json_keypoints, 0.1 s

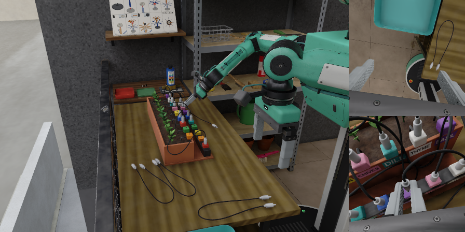R 557 -511 929, 67 -18 -72, -26 -97 0, 13. L 580 380 1201, 0 0 -100, 0 -100 0, 110. Base. Camera 902 882 1569, -17 -88 -45, -98 20 -2
{"right": {"points": [476.0, -489.9, 1014.7, 561.1, -495.4, 928.7, 552.7, -526.8, 928.6]}, "left": {"points": [580.1, 380.1, 1321.2, 580.0, 315.2, 1201.2, 580.0, 445.2, 1201.3]}, "base": [0.0, 0.0, 0.000]}

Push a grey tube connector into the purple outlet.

{"right": {"points": [476.5, -489.2, 1011.5, 560.0, -500.5, 925.5, 555.0, -519.8, 925.5]}, "left": {"points": [580.5, 380.3, 1320.9, 580.4, 315.2, 1200.9, 580.3, 445.2, 1200.8]}, "base": [0.1, 0.0, 0.000]}
